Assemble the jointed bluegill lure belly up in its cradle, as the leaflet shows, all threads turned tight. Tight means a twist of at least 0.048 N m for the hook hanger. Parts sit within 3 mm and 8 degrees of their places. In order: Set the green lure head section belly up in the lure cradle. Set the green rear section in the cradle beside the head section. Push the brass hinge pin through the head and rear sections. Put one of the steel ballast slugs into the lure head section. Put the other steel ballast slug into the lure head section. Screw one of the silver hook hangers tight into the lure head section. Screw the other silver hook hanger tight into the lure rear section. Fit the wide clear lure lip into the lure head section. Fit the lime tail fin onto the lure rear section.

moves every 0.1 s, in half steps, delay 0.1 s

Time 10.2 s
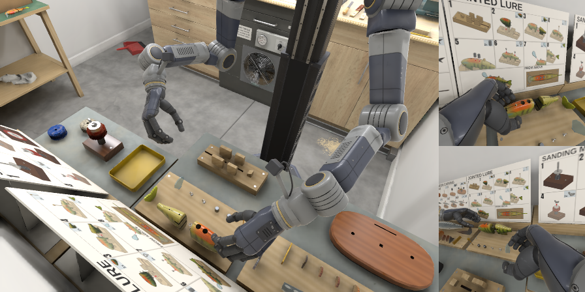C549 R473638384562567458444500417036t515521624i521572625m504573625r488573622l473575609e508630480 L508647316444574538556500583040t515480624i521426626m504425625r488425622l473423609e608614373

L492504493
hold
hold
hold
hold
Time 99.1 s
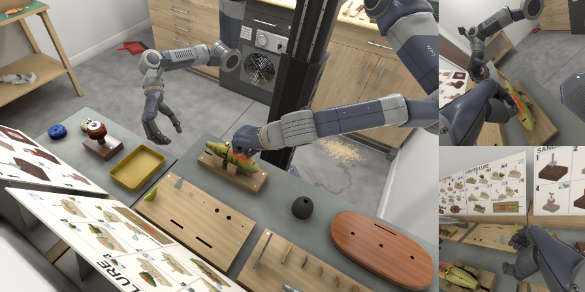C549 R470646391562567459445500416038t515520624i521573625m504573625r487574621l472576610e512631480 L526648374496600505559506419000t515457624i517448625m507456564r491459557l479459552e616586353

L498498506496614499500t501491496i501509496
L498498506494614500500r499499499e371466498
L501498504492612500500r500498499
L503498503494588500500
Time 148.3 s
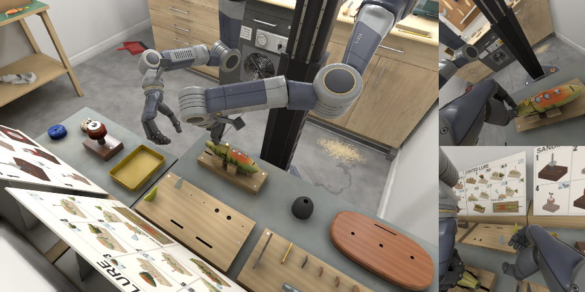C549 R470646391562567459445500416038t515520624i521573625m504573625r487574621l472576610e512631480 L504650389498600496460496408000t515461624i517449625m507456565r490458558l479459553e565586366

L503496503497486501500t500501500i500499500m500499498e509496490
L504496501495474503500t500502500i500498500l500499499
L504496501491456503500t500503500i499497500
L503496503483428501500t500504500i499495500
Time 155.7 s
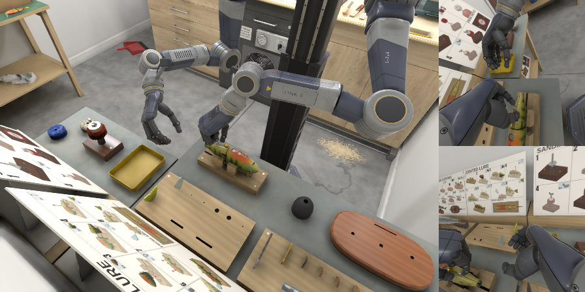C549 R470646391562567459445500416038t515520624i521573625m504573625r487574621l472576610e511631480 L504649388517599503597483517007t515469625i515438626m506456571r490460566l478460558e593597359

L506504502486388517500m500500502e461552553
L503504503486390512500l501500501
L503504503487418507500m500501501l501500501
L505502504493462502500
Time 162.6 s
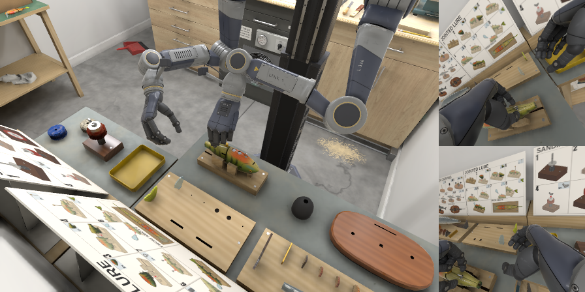C549 R470646391562567459445500416038t515520624i521573625m504573625r487574621l472576610e511631480 L504650388500600500540501592006t515469624i516438626m506456574r490460566l478461560e584612376

hold
L503500503
hold
hold
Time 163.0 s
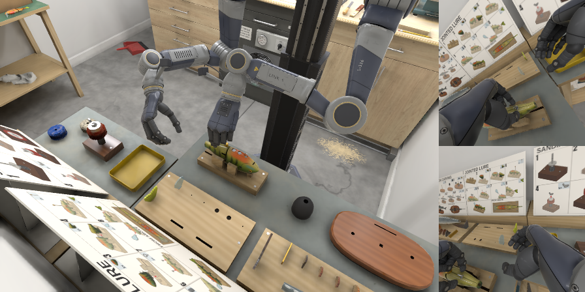C549 R470646391562567459445500416038t515520624i521573625m504573625r487574621l472576610e511631480 L504650389500600499540501592006t515469624i516438626m506456574r490460566l478461560e583612376

L502500501500502500500i500503500
L502500501500504500500t500496500i501506500
L502498501500506500500i501506500
L502498501500510500500i501507499
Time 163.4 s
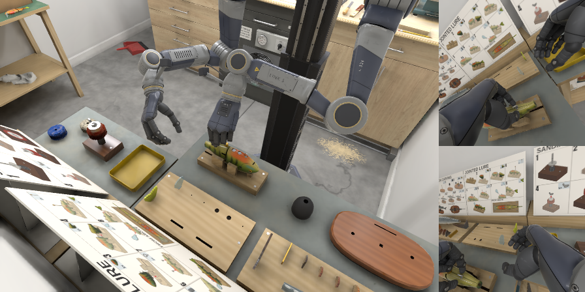C549 R470646391562567459445500416038t515520624i521573625m504573625r487574621l472576610e511631480 L504650389500600499542500591003t515467624i516442626m506456574r490460566l478461560e584612376

L502498501500516500500t499496500i500506499e513494485
L502498501503528499500i500505499
L500500500509562492500t500496500i500503500e541480462
L498500499515596486500t500496500
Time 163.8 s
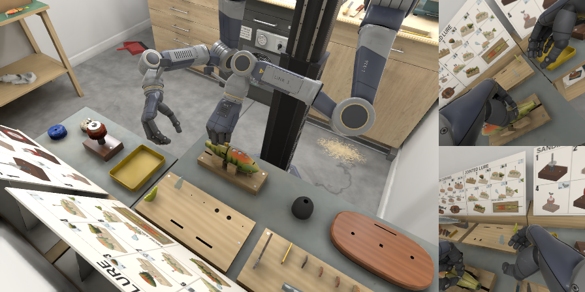C549 R470646391562567459445500416038t515520624i521573625m504573625r487574621l472576610e511631480 L504650389502600501558498581000t515463624i516448625m506456574r490460566l478461560e587611373

L498498499514608481500t501500500i500501500e537450442
L497496501510608482500t500496498i501505498m500500499r500500499l501499499
L497498503507608483500t500492497i502510496m500500497r500500497l501499497
L498498506504608487500t500489496i502512495
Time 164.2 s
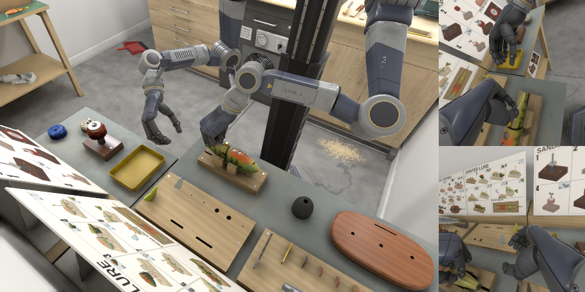C549 R470646391562567459445500416038t515520624i521573625m504573625r487574621l472576610e511631480 L504650389518598501597482515000t516462624i516447626m506456574r490460566l479461559e593601362

L500496506500608492500m500500497r500500497
L504496508499608496500m500500497r500500497l501500498e466464487
L504496508502608501500m500500497l501500498
L505498506505608504500m500500497r500500497l501500498
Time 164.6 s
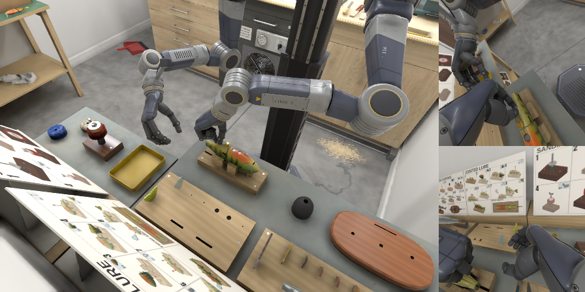C549 R470646391562567459445500416038t515520624i521573625m504573625r487574621l472576610e512631480 L504650389519597485576476440000t515461624i517449625m506456570r490460562l479460556e588592358

L505498504511608505500m500500497r500500497l500500498
L506498500515608507500e450486514
L507500498520610504500m500500497r500499497l500500498
L505500497523612499500
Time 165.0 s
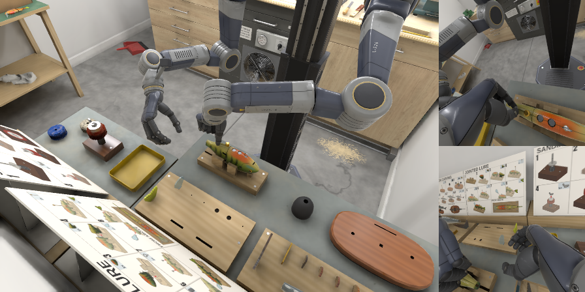C549 R470646391562567459445500416038t515520624i521573625m504573625r487574621l472576610e512631480 L504650389502599485509485402000t515461624i517450625m506456567r490460559l479460554e579589360

L502500501520588498500m500500497l500499498
L500498500509542499500
Lt499492498i501507498m500499498r500499499
Lt499496499i500503499l500499499
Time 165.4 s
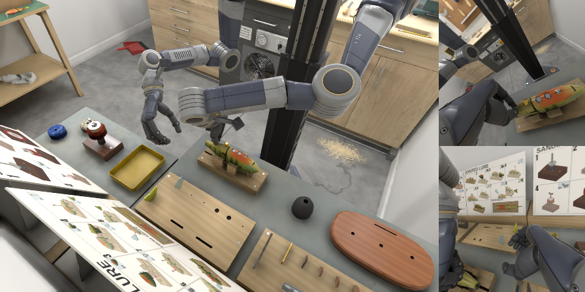C549 R470646391562567459445500416038t515520624i521573625m504573625r487574621l472576610e512631480 L504650389499600497460497408000t515461624i517450625m507456563r490459557l478459552e565586366

Lt499497499i500502499m500500501r500498500l500499501
Li501503499m500500503r500499501l500500501
Lr500500502l501501502
Lm500500502
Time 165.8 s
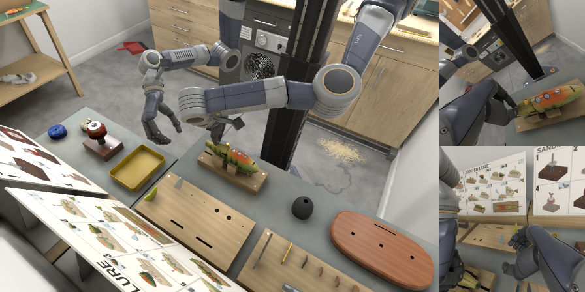C549 R470646391562567459445500416038t515520624i521573625m504573625r487574621l472576610e512631480 L504650389499600497460496408000t515461624i517449625m506456565r490458557l478459552e565586366

L502498501
hold
hold
L504498501499494502500t500497499i500503499m500500501
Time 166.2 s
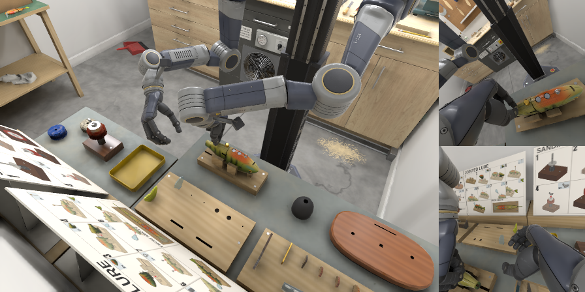C549 R470646391562567459445500416038t515520624i521573625m504573625r487574621l472576610e512631480 L504650389499600496460496408000t515461624i517449625m506456566r490458559l479460553e565586366

L504496501497486503500t500499500i500501500m500500501e514498488
L502496501493474502500t500501500i500499500m500500499
L501496503491458501500t500502500i500498500m500500499
L503496505485428502500t500503500i500497500
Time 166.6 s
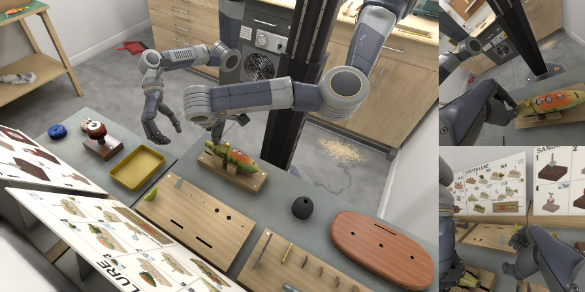C549 R470646391562567459445500416038t515520624i521573625m504573625r487574621l472576610e512631480 L504650389498600492475492404000t515462624i517448626m506456566r490458559l479460553e568586364

L501494504479402500500t500504500i499495500e568512471
L499494502482394498500t500506500i499492500m500501504r500500502l500500502
L499494502487394496500m500501506l500500503e550504482
L497496501493394496500t501502500i499495500
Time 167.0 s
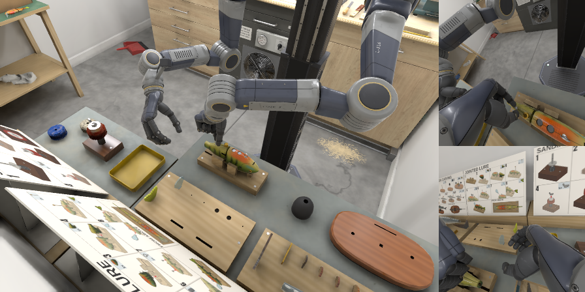C549 R470646391562567459445500416038t515520624i521573625m504573625r487574621l472576610e512631480 L504649389509598481543479412003t514467624i516442625m507456568r490459560l479460554e581589359

L497498497497394497500m500500504r500500502l500500503
L501500498500396500500e532512497
L503500499503396505500m500500502r500500502
L505502497501394511500r499500502l500500501
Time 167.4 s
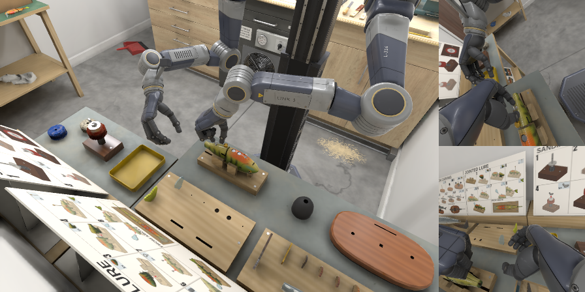C549 R470646391562567459445500416038t515520624i521573625m504573625r487574621l472576610e511631480 L504648389522597492592477469006t515468624i516438626m507457573r490459562l478460557e588591357

L505502497500394515500
L506504500495394517500r500500502l500501501e507550531
L506506500490390518500
L506504502486390517500e461550553
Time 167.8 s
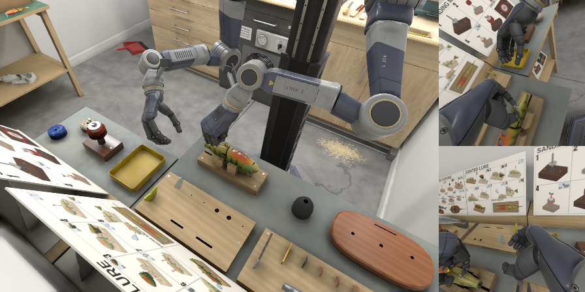C549 R470646391562567459445500416038t515520624i521573625m504573625r487574621l472576610e512631480 L504649389511599505588488545006t515468624i516438626m507457574r490459564l478460559e593600362

L505504504486390512500r500501501l501500501
L503504503489418507500
L503502503493462502500r500501501
hold
